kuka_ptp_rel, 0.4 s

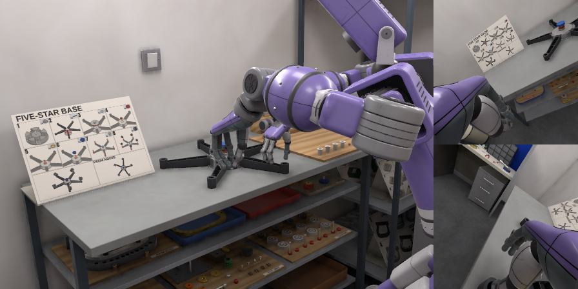R joints 114 68 -98 117 -88 43 164, 457 -173 63, 0 0 -100, 48 87 0, 54, tips 15 12 124, 24 81 125, 6 81 125, -10 40 66. L joints 92 107 -48 133 95 -61 19, 380 338 222, 0 0 -100, -97 24 0, 0, tips 14 -41 123, 22 -50 125, 4 -50 125, -13 -51 122. Torso joints 388. Base. Camera -77 1267 582, 45 -84 -29, -89 -46 -4

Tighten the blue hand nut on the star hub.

R: PTP_REL {A1 -1.90, A2 -0.45, A3 -0.63, A4 -0.77, A5 -1.40, A6 -1.84, A7 -0.37}
